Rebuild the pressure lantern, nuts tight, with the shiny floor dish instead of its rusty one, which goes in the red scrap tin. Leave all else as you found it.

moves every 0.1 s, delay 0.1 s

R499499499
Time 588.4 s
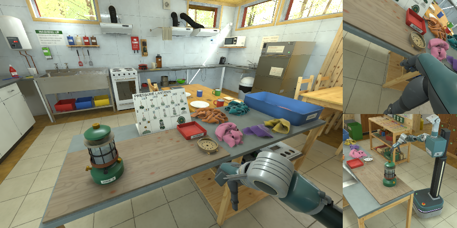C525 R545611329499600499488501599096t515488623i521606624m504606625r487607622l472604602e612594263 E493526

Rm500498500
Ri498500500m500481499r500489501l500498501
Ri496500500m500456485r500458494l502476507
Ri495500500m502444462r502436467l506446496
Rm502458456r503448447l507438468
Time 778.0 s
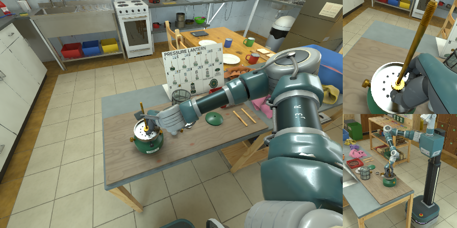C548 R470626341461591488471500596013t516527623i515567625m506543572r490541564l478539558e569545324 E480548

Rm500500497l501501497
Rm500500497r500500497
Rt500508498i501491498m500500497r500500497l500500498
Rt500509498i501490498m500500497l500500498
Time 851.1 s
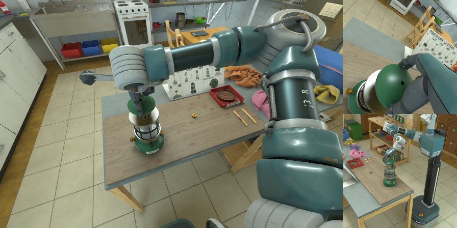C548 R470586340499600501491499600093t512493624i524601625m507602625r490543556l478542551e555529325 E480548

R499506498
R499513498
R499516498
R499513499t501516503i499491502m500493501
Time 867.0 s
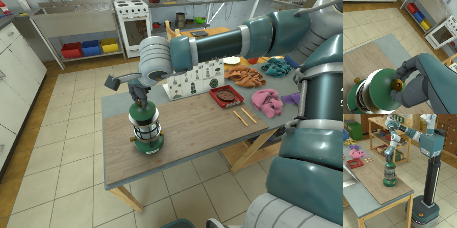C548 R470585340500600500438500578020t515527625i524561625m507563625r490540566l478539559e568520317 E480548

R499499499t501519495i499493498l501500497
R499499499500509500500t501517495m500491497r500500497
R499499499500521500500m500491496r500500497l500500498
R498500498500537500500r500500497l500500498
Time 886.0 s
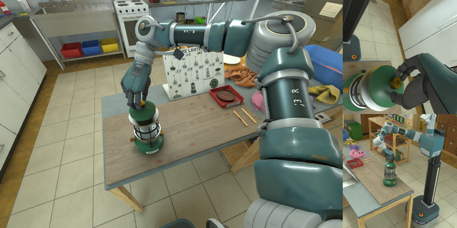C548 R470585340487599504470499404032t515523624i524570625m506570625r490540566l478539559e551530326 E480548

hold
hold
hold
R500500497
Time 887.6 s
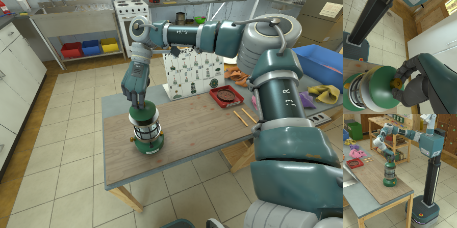C548 R470585340485599502487500401015t515532624i523563625m506560624r490541564l479540557e548531327 E480548

R500501497500518500500t503523492l501501498
R500502497500523500500t504527489i498487495m499489495r500500497l500501498e520496494
R499503497500525500500t507530487i497487495m499487494r500500497l500500498
R499504498500525500500t509532486i497487495m500486493l500500498
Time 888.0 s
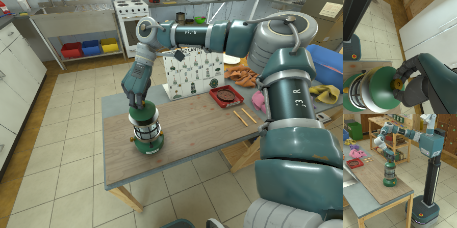C548 R470585340486599505466500406014t511531624i524561624m506560624r490541561l479541555e553530326 E480548

R499504498500525501500r500501497l500501498
R499504498500525500500t513532486l500501498
R499504498500524500500
R499504499500516500500t516532487i498490497m498485493r499501499
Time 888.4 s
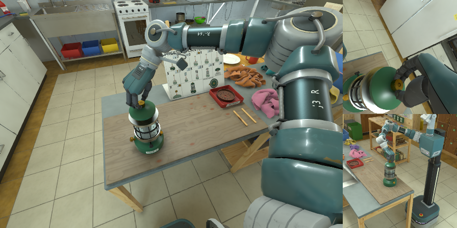C548 R470586340489599510433500426013t507532623i524559623m508561624r490541557l478541552e561527323 E480548

hold
Rt518531487r500501499
hold
R500504498501501500500t516529488m498487494r500501499l500500499
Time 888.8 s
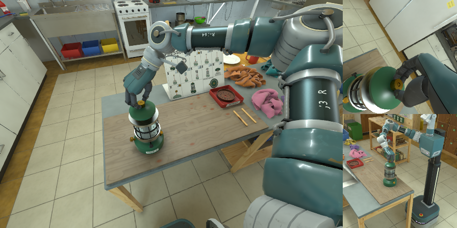C548 R470585340489599510426499433013t509531623i524559624m507560624r490542556l478542551e564526322 E480548

R500504498501506500500
R500505498500512499500t515528489i498490497m499488495
R500505497500515499500t516528489m500490496
R500505497500514500500
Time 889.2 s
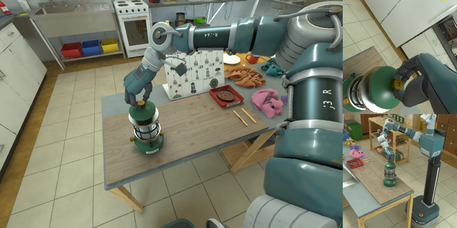C548 R470585340491599512419500441013t511531624i525560624m505559624r490543556l478542551e565525320 E480548

R500505497500509500500t516527489
Rt516526489m501492496
Rt516525490
hold
R500505497500502499500t516524490
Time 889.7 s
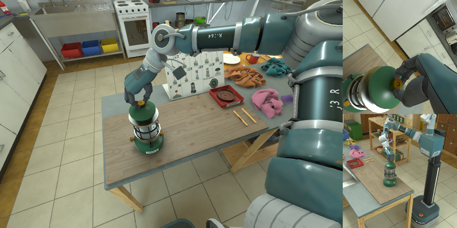C548 R470585340492599512414499449013t511532624i525560624m506559624r490543556l478542551e567523319 E480548

R500506496500508499500e502493496
R500506496500514499500
R500506496500511499500
R500506497500505500500t516527489i496489496m499491496
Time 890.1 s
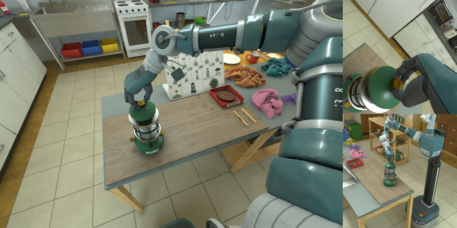C548 R470585340493599513409499458013t512531624i525560624m506559624r490543556l478542551e568520317 E480548

Rt517528488
hold
R499506497501502499500t517530487i497488495
R499506497501509499500t518531486i497487495
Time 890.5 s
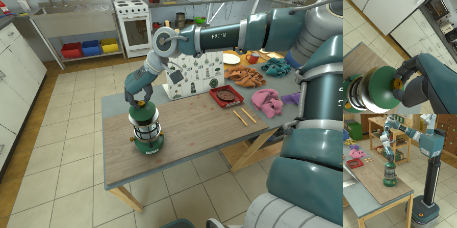C548 R470585340493599513408499461013t512531623i524560624m505558624r490543556l478542551e568520317 E480548

R499506497500514499500i497486495m501491496
R499506497500512499500t518533485m501490495
Rt518533484i496485495
hold
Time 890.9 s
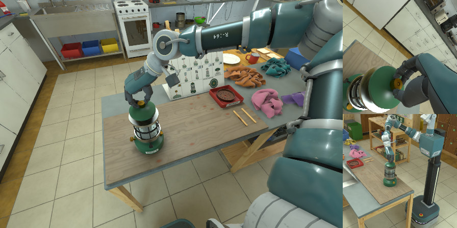C548 R470586340495599514403499474013t512531623i525560624m506558624r490543556l478542551e568516315 E480548

Rt518532485
R499506496500502500500
R499507496500508499500t518531486i497486495m499491496
R499507496500515499500
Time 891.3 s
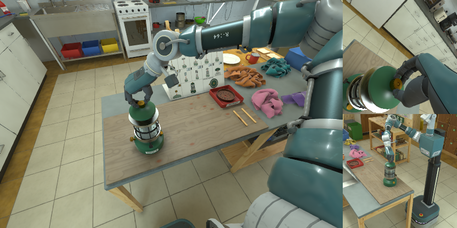C548 R470585340495599515403499475013t512531624i523561624m506558624r490543556l478542551e568516314 E480548

R498507496500518499500t517530487i497487495
R498507497500518499500m500492497
R499507497500512499500t519529488m501493497
R499506497500506499500i498489497
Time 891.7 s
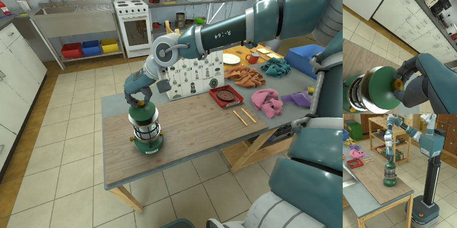C548 R469586340499599515400499496012t508531623i523560624m505558624r490543556l478542551e565507310 E480548

hold
hold
Rt516522492i498492497m500494497
Rt505508498i499497499m500498499
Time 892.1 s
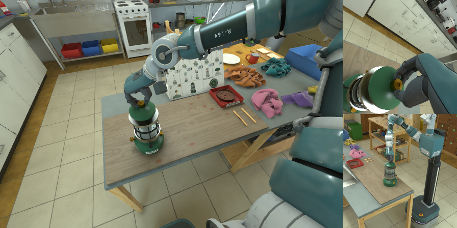C548 R470586340499599515400499501012t509531623i524559624m506558624r490543556l478542551e564505309 E480548

Rt500499500i500501500m500501500
Rt500499500i500502500m500502500
Rt501499500i500503501m500503500
Rt502499500i500504501m500503500
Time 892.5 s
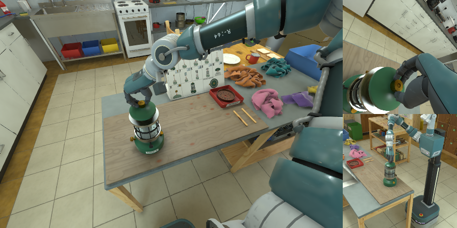C548 R470586340499599515400499501016t506528623i524559623m506559624r490543556l478542551e564505309 E480548

Rt504496500i501509502m500506500r500499502l500499501
Rt507497501i501513503m500506501
Rt509498501i501515503m500505501r500499505l500499504
Rt506500501i500511502r500499504
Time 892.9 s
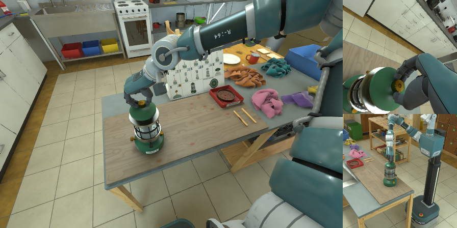C548 R470586340500599515400499501025t510524624i524564624m506565624r490542557l478541551e564505309 E480548

R500500499t504498501i500509501m500505501r500499507l501499506
R499489499t502492500i500514500m500510500
R500475499500499500500t500487499i500520499m500515500r500499504l501499504
R503467498500494500500t499484499i500518499m500517500r500500502
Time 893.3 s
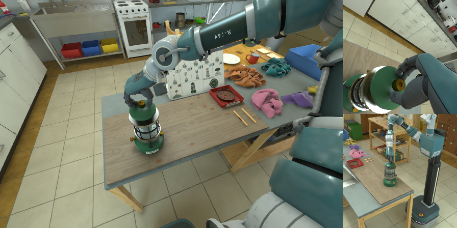C548 R470586339500599514400500501038t516521625i524577626m506571625r490541564l478539557e565504309 E480548

R509468497500487500500t499487500i500508500m500513500
R517476498500475499500i500500501
R523484499500465499500i500496501
R525489499500460500500
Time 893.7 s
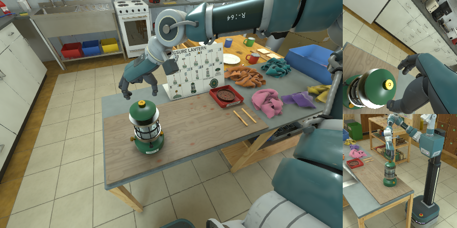C548 R474573339497599515402500483070t515505624i524592625m506589625r490541566l479539559e572510309 E480548

R525489498500460500500i500499500
R523489497500461500500
R521490496500464499500
R516492497500472499500
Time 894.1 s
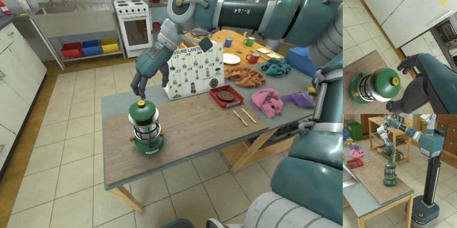C548 R484568339489599511426500433070t515504624i524589626m506589625r490541566l479539559e575521313 E480548

R511495498500481499500
R505498499500490499500
R501499499
hold
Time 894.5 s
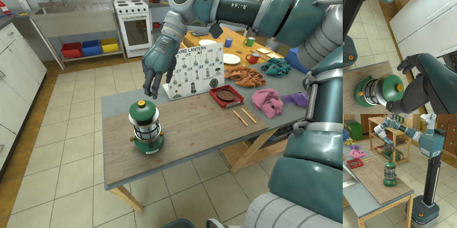C548 R489566338487599508449500414070t515504624i524589626m506589625r490541566l479539559e573522315 E480548

hold
hold
hold
hold
